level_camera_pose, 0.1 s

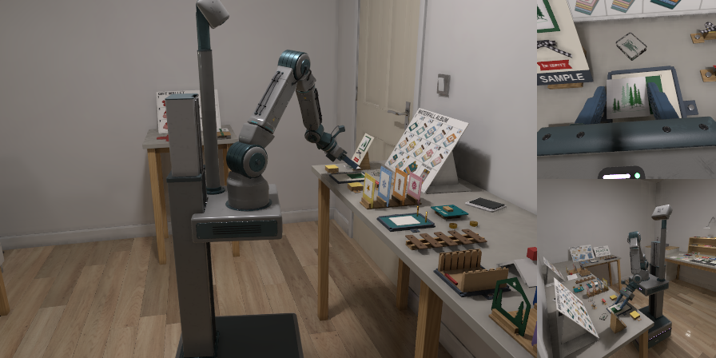R 346 508 1871, 74 66 14, 18 1 -98, 56. Base. Camera 564, -1 29 96, 100 3 0
R586627718574566514518501402056 B500500500

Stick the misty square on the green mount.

R590632712574566513517501402053
